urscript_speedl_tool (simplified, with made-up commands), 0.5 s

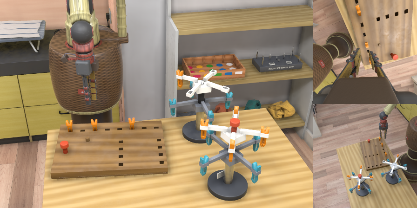R -266 877 1424, 1 100 0, -13 0 -99, 30. Camera 1059, 0 54 84, 100 0 0

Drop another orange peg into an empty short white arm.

speedl(in_tool([-0.151, 0.045, 0.089, 0.00, -0.01, -0.25]), a=5)
rq_move(198)
